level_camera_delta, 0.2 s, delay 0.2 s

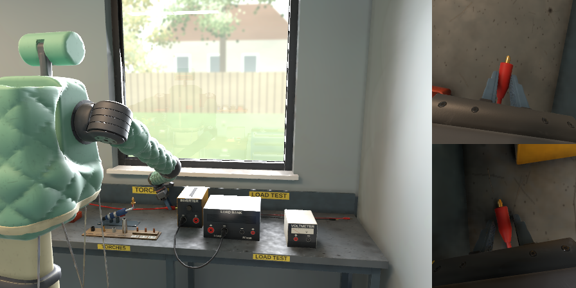R -290 744 2057, 45 89 -1, -1 0 -100, 35. L -967 691 2068, -45 89 5, 12 0 99, 21. Base. Camera 762, 0 16 99, 100 0 0

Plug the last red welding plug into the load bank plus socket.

R500500500500500500465 L500500500500500500479 B500500500
